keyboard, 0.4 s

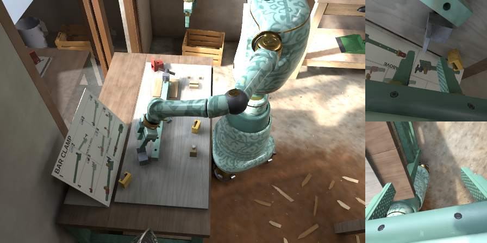R 36 974 1534, -1 100 0, 9 0 100, 110. L -173 1031 699, -40 91 -12, 27 -1 -96, 38. Base. Camera 1171, 0 79 62, 100 0 0

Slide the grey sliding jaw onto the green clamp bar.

L> a1 f3 w1
